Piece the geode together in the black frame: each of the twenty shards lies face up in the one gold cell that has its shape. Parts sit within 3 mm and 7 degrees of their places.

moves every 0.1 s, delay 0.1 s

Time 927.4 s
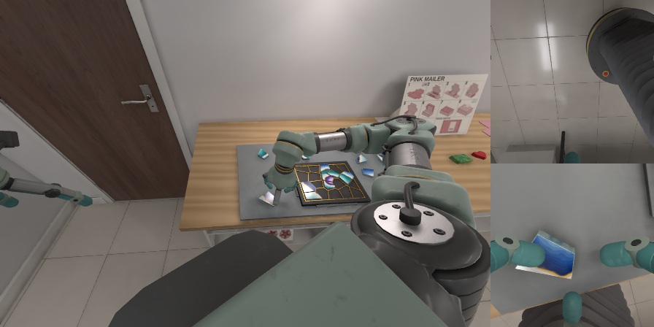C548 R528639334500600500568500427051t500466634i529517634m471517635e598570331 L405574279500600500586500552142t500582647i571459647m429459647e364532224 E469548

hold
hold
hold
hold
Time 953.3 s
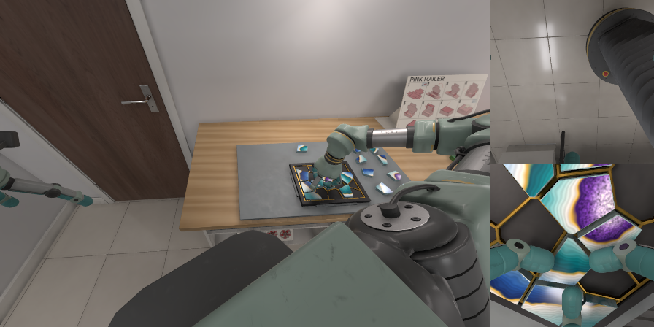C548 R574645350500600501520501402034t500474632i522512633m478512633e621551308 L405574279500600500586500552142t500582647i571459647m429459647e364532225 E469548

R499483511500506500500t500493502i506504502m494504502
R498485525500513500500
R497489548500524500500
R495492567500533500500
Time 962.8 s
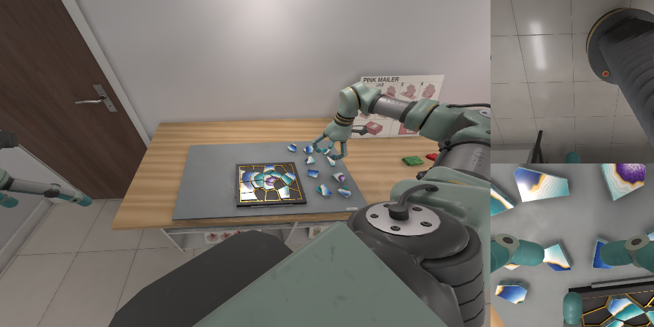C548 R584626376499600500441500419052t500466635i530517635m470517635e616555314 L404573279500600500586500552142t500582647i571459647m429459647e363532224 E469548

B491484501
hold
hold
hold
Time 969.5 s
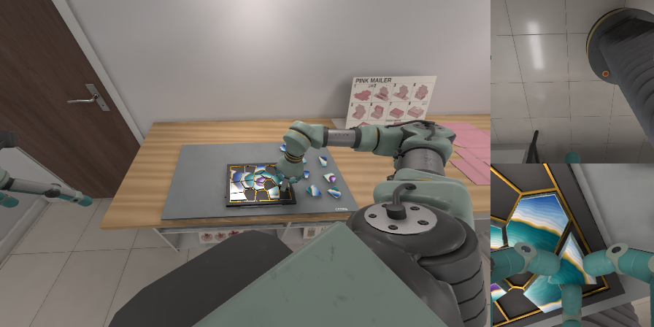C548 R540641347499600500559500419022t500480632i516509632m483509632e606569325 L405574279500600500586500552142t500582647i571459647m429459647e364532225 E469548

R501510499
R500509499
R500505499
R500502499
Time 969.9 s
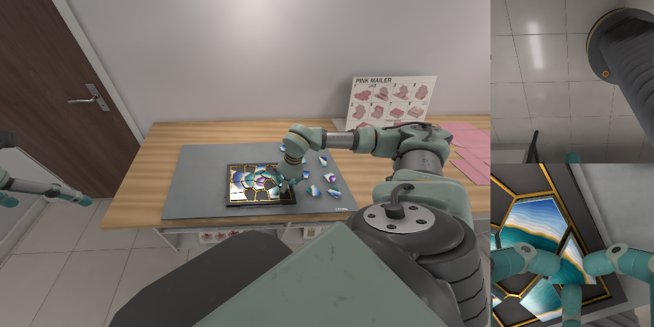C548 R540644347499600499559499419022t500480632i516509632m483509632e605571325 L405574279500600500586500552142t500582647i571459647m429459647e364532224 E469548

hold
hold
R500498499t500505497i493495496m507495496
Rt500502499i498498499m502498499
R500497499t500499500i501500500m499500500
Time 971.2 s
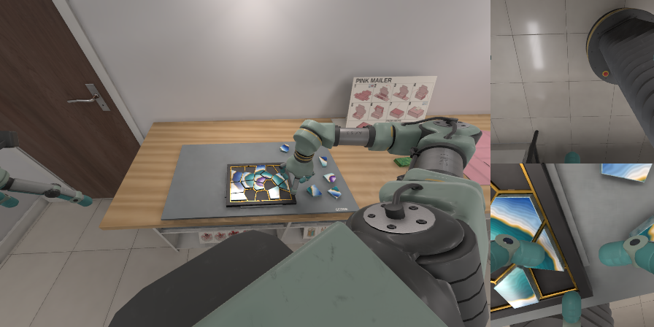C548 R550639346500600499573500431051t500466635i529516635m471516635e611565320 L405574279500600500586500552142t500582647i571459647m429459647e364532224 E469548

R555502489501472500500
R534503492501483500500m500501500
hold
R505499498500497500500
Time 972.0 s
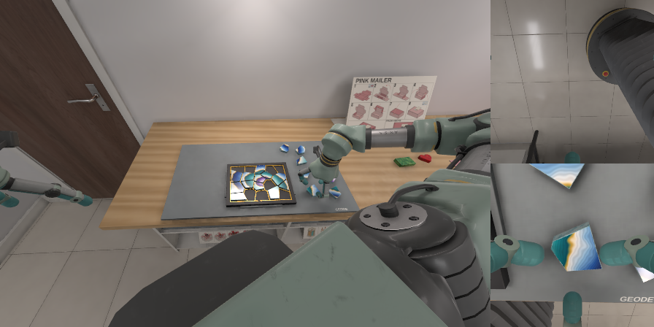C548 R567640343500600500590500456052t500466635i529517635m471517635e621551308 L405574279500600500586500552142t500582647i571459647m429459647e364532225 E469548

R501521499
R500524499
R500518500
R500509499
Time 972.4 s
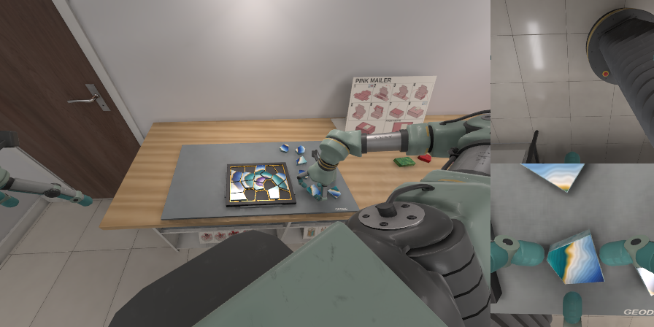C548 R567646343500600500590500456052t500466635i529517635m471517635e620553310 L405574279500600500586500552142t500582647i571459647m429459647e364532225 E469548

hold
hold
hold
hold
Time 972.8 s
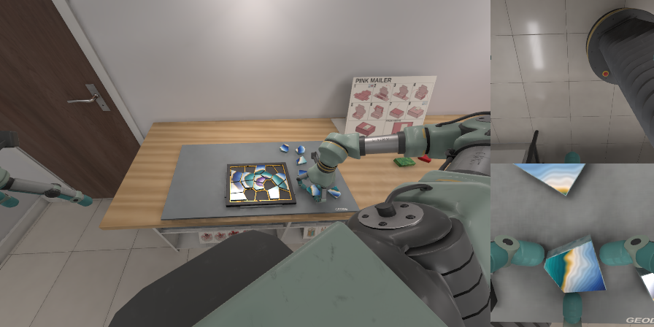C548 R567648343500600500590500456052t500466635i529517635m471517635e620554310 L405574279500600500586500552142t500582647i571459647m429459647e364532225 E469548

hold
Rt500505497i496498497m504498497
hold
Rt500504498i496498498m504498498
Ri496498500m504498500
Rt500499502i497498499m503498499
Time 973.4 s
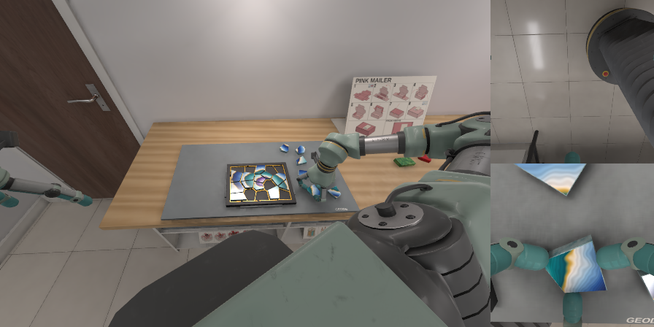C548 R567648343500600500590500456043t500470633i526515633m475515633e620554310 L405574279500600500586500552142t500582647i571459647m429459647e364532225 E469548

Rt500500501i495497498m504497498
R500496499t500501500i496498497
R499491499t500503498i495497498m504497498
R495484499500505500500t500503497
R486477498500514500500t500504497m504498498
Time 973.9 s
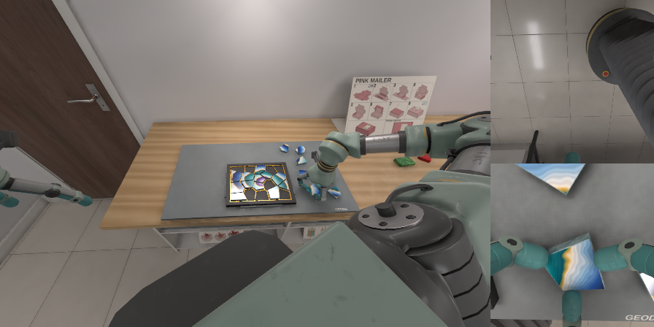C548 R567646343500600500590500456041t500469633i524514632m476514632e620554310 L405574279500600500586500552142t500582647i571459647m429459647e364532225 E469548

R472476496500529500500i495497498m505497498
R456478494500546500500t500505498i494496497m506497497
R444485493500559500500i494495497m506496497
R439491493500566499500t500506497i493495496m507495496e468538535
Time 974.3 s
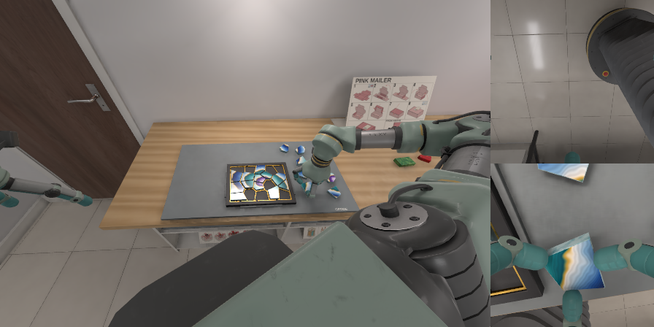C548 R558639342499600500570500428041t500469632i524514633m476514632e619555312 L405574279500600500586500552142t500582647i571459647m429459647e364532225 E469548

R437495493500569499500i492494495m508495496
R436497492500570500500
R436498492500570500500t500508497i491493495m509494496
R436499492500570500500
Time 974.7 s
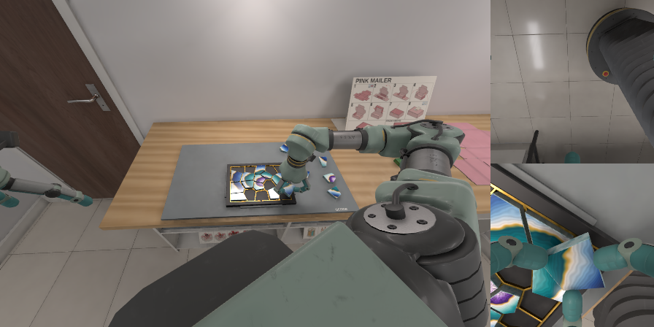C548 R538638340500600500500500400041t500469633i524514632m476514632e608568323 L405574279500600500586500552142t500582647i571459647m429459647e364532224 E469548

R442501492500563500500
R452506494500552500500t500508496m509493495
R467507495501536500500
R482506497500520500500
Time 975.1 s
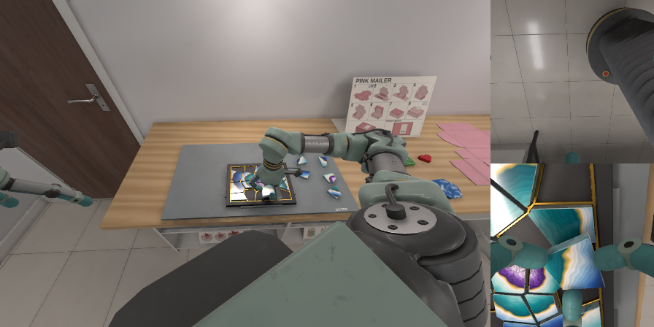C548 R520639338500600500438500422041t500469633i525513632m476514633e592581332 L405574279500600500586500552142t500582647i571459647m429459647e365532224 E469548

hold
hold
hold
hold
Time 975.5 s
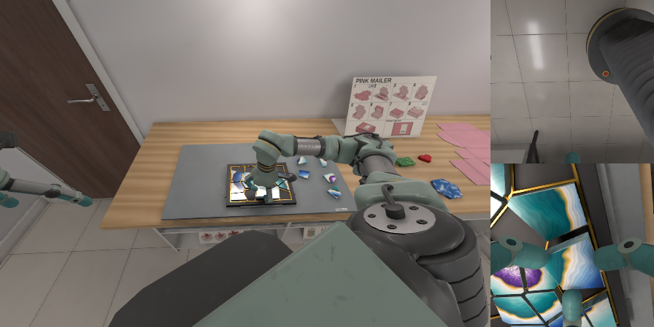C548 R517641338500600500429500430041t500469633i524513632m476513633e587585333 L405574279500600500586500552142t500582647i571459647m429459647e364532224 E469548

R500501498
R499503498500500499500
R499506498t500509496i491492495
R500508499
R501508499
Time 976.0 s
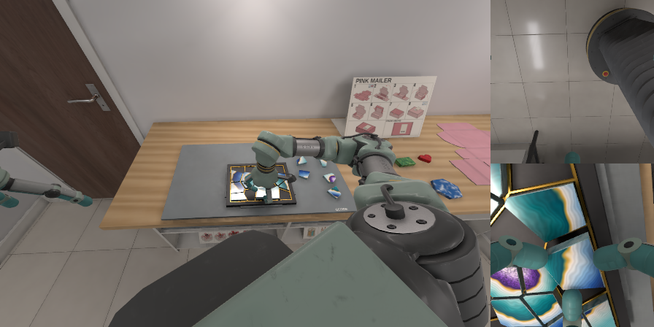C548 R516642337501600500429500430041t500469633i525513632m476514633e586586333 L405574279500600500586500552142t500582647i571459647m429459647e364532224 E469548

R501506499
R500503499
R500501499m508492494
hold
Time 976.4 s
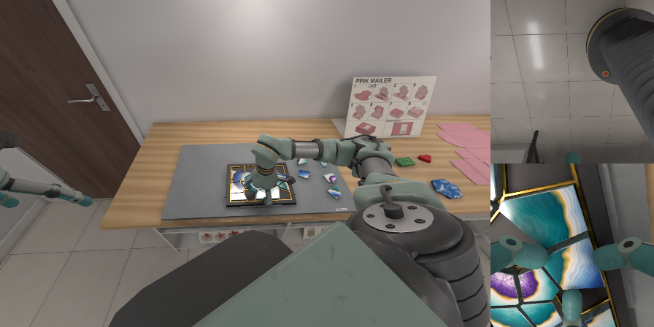C548 R517644337501600500429500430041t500469633i525513633m477513633e586587333 L405574279500600500586500552142t500582647i571459647m429459647e364532224 E469548

hold
hold
R500498499t500505498i496496498m504496498
Rt500501500i500500501m501500500
R500497499t500499501i501501500m499501500
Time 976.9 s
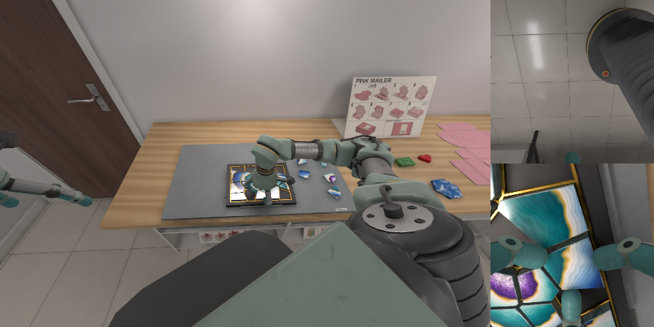C548 R517645337501600500429500430041t500469633i524513633m476513632e586587333 L405574279500600500586500552142t500582647i571459647m429459647e364532224 E469548

R500496499t500497504i503502500m497502500
R500491499t500496504
R503485499t500499499i504503502m495503502
R513484499500494500500t500500498
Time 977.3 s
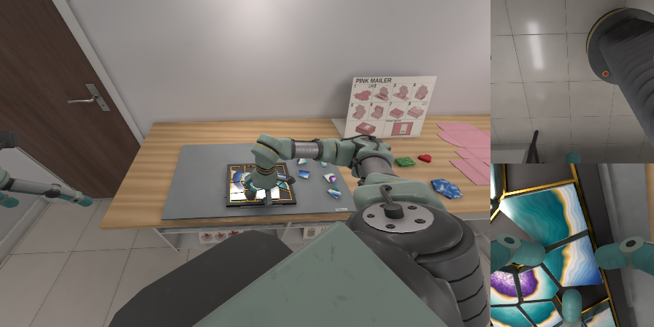C548 R516644337501600500429500430046t500466637i527514633m474514633e586587333 L405574279500600500586500552142t500582647i571459647m429459647e364532224 E469548

R529486500500486500500m497502502
R552489501500474500500
R571492502500465500500
R584495502500458501500
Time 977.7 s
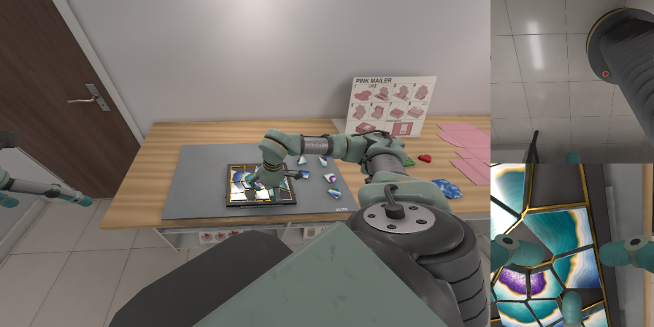C548 R524640338501600500438500421051t500466635i529516635m471517635e594581331 L405574279500600500586500552142t500582647i571459647m429459647e365532224 E469548

R589496502500455501500
R591497502500454501500
R591497502500454500500
R590498502500454500500i500501500
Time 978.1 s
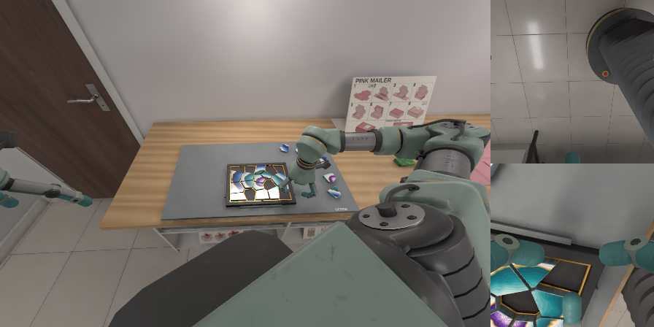C548 R551639339500600500482500402052t500466635i529516635m471517635e615561316 L405574279500600500586500552142t500582647i571459647m429459647e364532224 E469548

R587498502501456500500e522442458
R575500502501462500500
R558503501501471500500
R535503500500482500500
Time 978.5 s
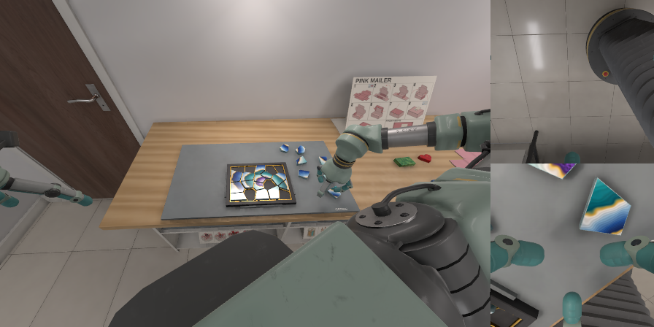C548 R580639340500600500531500405052t500466635i529517635m471517635e624540302 L405573279500600500586500552142t500582647i571459647m429459647e364532225 E469548

R517502500
R506500499500496500500
R501499499
hold
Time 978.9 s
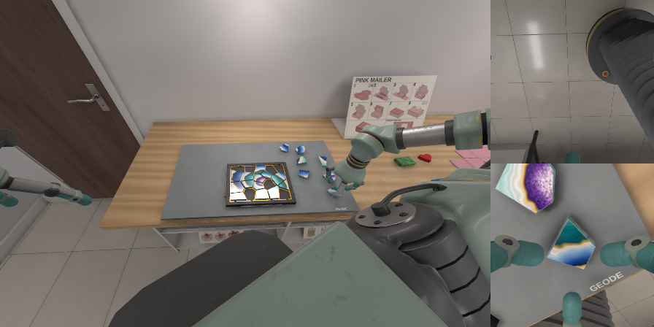C548 R588640340500600500545500411052t500466635i529517635m471517635e625536299 L405573279500600500586500552142t500582647i571459647m429459647e364532225 E469548

hold
R500503499t500502499i499499500m501500500
R501509499501499500500t500504498i496497498m504498498
R501514500t500502499i498499498m502499498
R500517499500499500500t500501500i498499499m503498499
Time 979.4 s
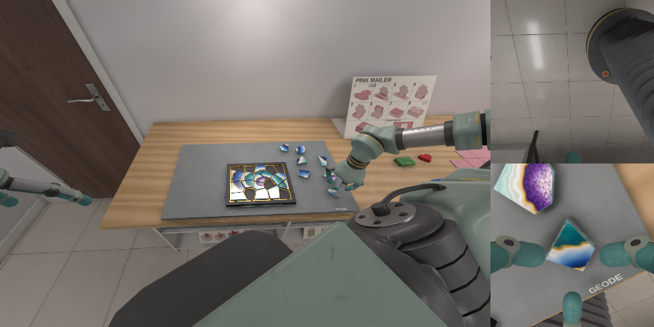C548 R589641341500600500546500411049t500468634i528516634m472517635e625537300 L405573279500600500586500552142t500582647i571459647m429459647e364532225 E469548

R500515499t500505498i494497497m506496497
R500512499t500500499i501500499m499500499
R500507498i502501500m498501500
hold
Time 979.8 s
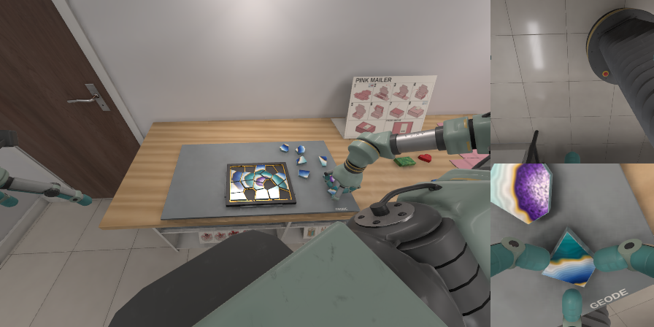C548 R589646341500600500547500412040t500471632i524514632m476514632e624540301 L405573279500600500586500552142t500582647i571459647m429459647e364532225 E469548

hold
hold
Rt500503500i496498500m504498500
Rt500504500
Ri496497500m505498500
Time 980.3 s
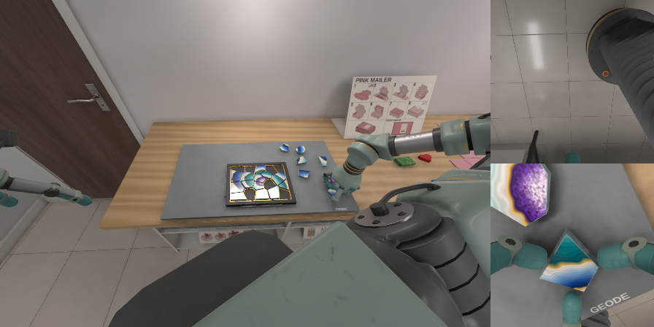C548 R589647340500600500547500412045t500469633i526515633m474515633e624541302 L405573279500600500586500552142t500582647i571459647m429459647e364532225 E469548

Rt500506500i496497500m505497500
Rt500503499i497498498m503498498
Rt500503498i495498497m504498497
R500498499
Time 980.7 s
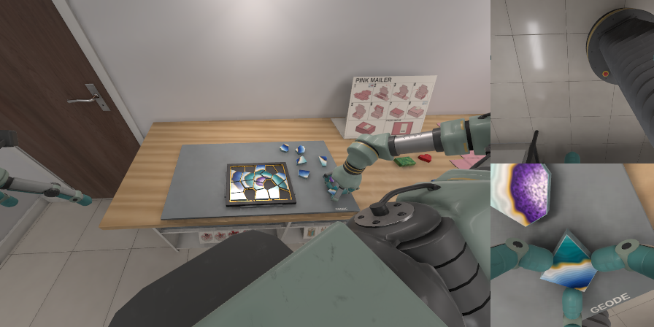C548 R589647341500600500547500412036t500474633i523513633m478513633e624541302 L405573279500600500586500552142t500582647i571459647m429459647e364532225 E469548

R500493499t500504499i495497498m505498498
R498487499500499500500t500504499i494497497m506497497
R488479498500494500500i493496497m507497497
R475475497500486500500t500505498i492496496m508497496
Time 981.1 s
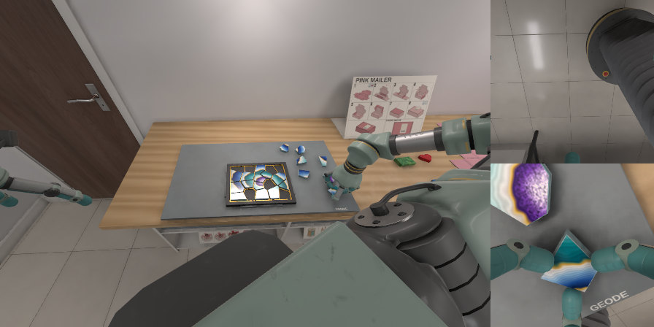C548 R589646341500600500547500412035t500475632i522513632m478512632e624540301 L405573279500600500586500552142t500582647i571459647m429459647e364532225 E469548

R455477496500475500500m509496496
R439482495500465500500
R427489494500459500500
R423493494501456500500
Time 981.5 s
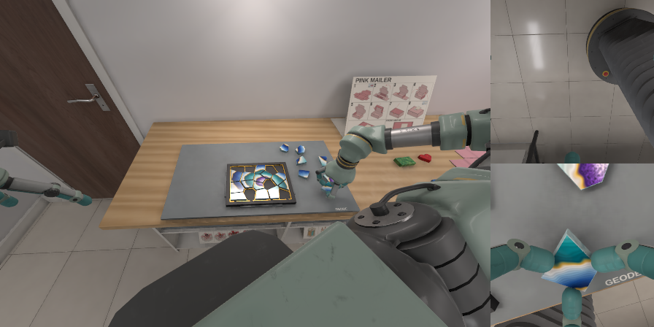C548 R577639340500600500566500425035t500475633i522513632m478512632e623541304 L405573279500600500586500552142t500582647i571459647m429459647e364532225 E469548

R421497494501456500500
R423499494501457500500e462567542
R434503495500463500500
R449506496500471500500
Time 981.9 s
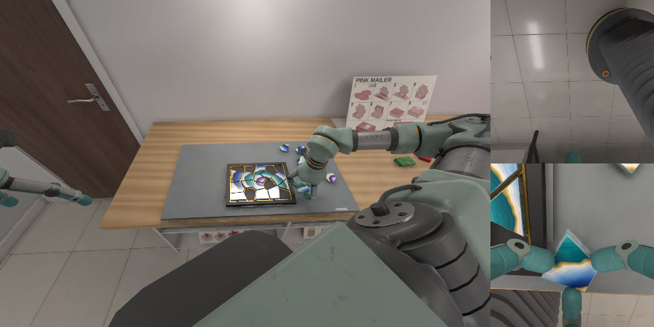C548 R552638338500600500594500465035t500475633i522513632m478512633e616560315 L405573279500600500586500552142t500582647i571459647m429459647e364532225 E469548

R469506496500483500500t500505497m509498496
hold
hold
hold
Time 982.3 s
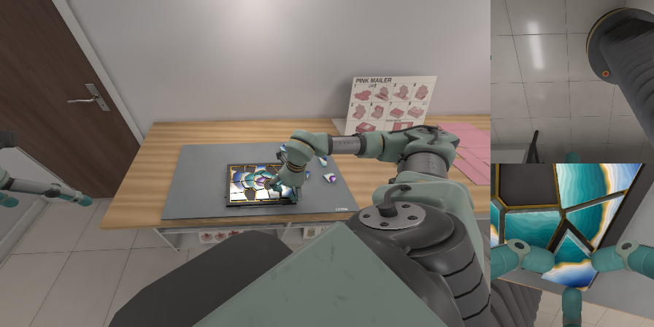C548 R539641337500600500599500490035t500475632i523513632m478512633e608571322 L405574279500600500586500552142t500582647i571459647m429459647e365532224 E469548

hold
hold
R499501499i490495495m510497495
R499504499500501500500
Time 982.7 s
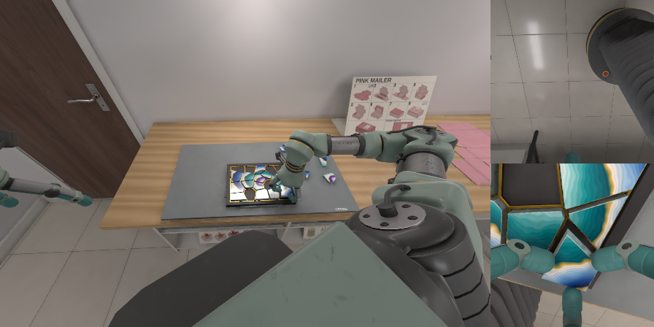C548 R539641337500600500600500490035t500475632i523513633m478513633e607572323 L405573279500600500586500552142t500582647i571459647m429459647e364532225 E469548

R499507499t500505497
R500508499
R500507499
R500506498
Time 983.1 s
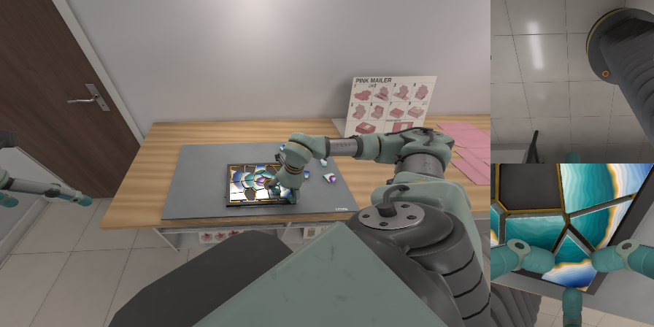C548 R538643337500600500599500489035t500475632i523513633m478513633e607573323 L405574279500600500586500552142t500582647i571459647m429459647e364532225 E469548

hold
R500501499
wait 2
Rt500504498i492496496m508498496
R500498499t500501500i497499499m503499499
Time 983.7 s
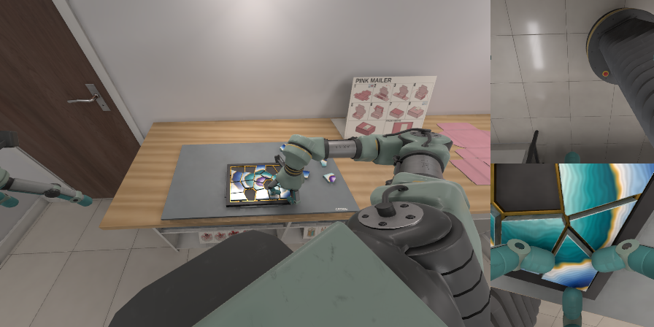C548 R539645337500600500599500489035t500475632i523513633m478513633e607574323 L405574279500600500586500552142t500582647i571459647m429459647e364532225 E469548

Rt500499500i501500500m499500500
R500497499t500498500i502501500m498501500
R500493499t500496500i503502500m497502500
R502487499t500494500i505503500m495503500
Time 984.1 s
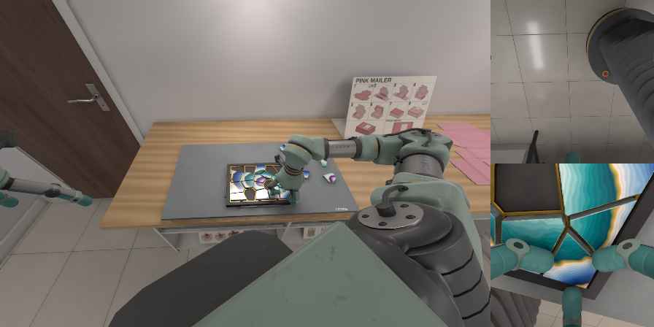C548 R538644337500600500599500489037t500474632i524514633m477513633e607574323 L405574279500600500586500552142t500582647i571459647m429459647e364532225 E469548

R512485503500497500500
R525485509500493500500m497502500
R546488518500486500500
R563491526500481500500
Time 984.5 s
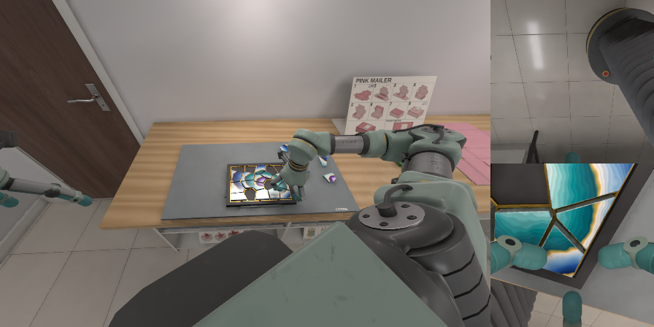C548 R543640339500600500600500494047t500469632i528516633m473516633e609570321 L405574279500600500586500552142t500582647i571459647m429459647e364532225 E469548

R575494531500477500500
R580496533500476500500
R581497534500475500500
R579497533501476500500
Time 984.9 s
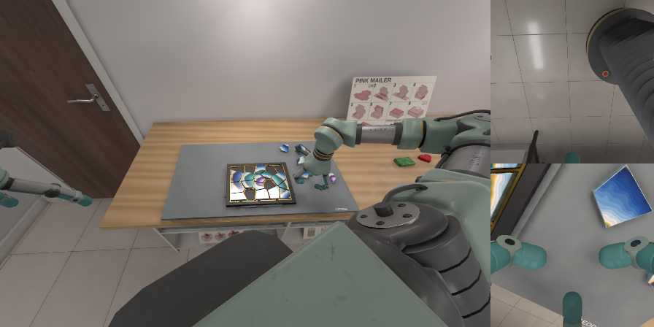C548 R566639349500600499598500519048t500468632i528516633m472516633e619555312 L405573279500600500586500552142t500582647i571459647m429459647e364532225 E469548

R567500528501479500500
R552503521501484499500
R532503512501490499500
hold
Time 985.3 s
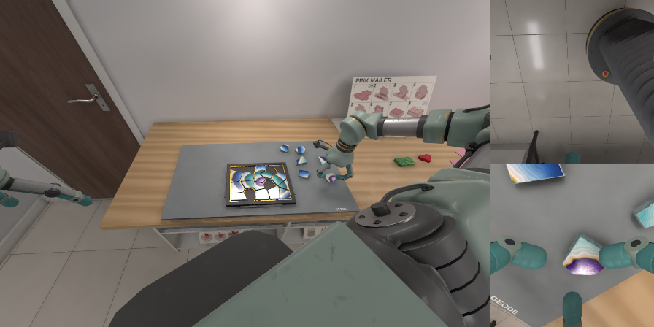C548 R587640358500600500592500540048t500468632i528516633m472516633e622547307 L405573279500600500586500552142t500582647i571459647m429459647e364532225 E469548

hold
R501499499500499500500
hold
hold
